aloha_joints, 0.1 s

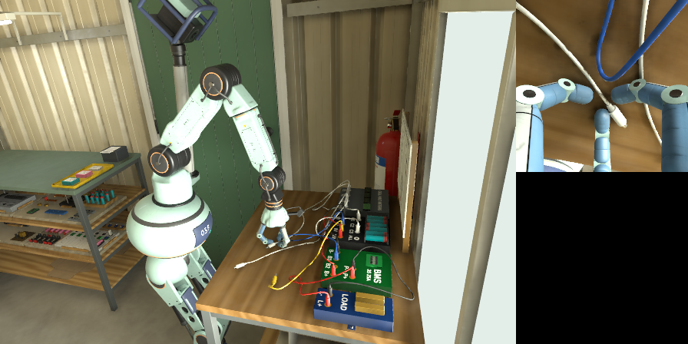R joints 7 32 123 2 19 90, 388 -47 -1, -1 0 -100, -15 -99 0, 24, tips 0 -20 133, 17 10 132, -17 10 133. Torso joints 299. Base. Camera 714 -1020 711, -33 86 -39, 94 32 -9
[0.114, 0.565, 2.143, 0.033, 0.334, 1.575, 0.17, 0.000, -0.020, 0.133, 0.017, 0.010, 0.132, -0.017, 0.010, 0.133, 0.299, 0.000, 0.000, 0.000]

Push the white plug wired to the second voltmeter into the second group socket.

[0.114, 0.565, 2.143, 0.033, 0.334, 1.575, 0.17, 0.000, -0.020, 0.133, 0.017, 0.010, 0.132, -0.018, 0.011, 0.133, 0.299, 0.000, 0.000, 0.000]
